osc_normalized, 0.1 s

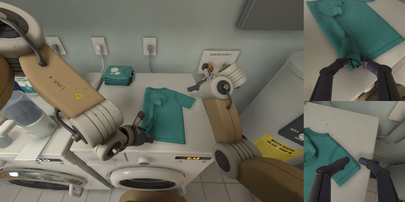R 590 -189 72, 62 18 -76, 27 -96 0, 20, tips 0 -19 146, 0 18 146. L 359 41 26, 54 -34 -77, -54 -84 -1, 13, tips 0 16 145, 0 -14 146. Base. Head 3 46. Camera 106 4 478, 69 4 -72, 5 -100 0

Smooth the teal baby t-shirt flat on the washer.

[0.000, 0.000, 0.000, 0.000, 0.000, 0.000, 0.68, 0.000, 0.000, 0.000, 0.000, 0.000, 0.000, -0.001, -0.001, 0.035, 0.000, 0.000, 0.000, 0.78, 0.000, 0.000, 0.000, 0.000, 0.000, 0.000, 0.000, 0.000, 0.000, 0.000, 0.000]
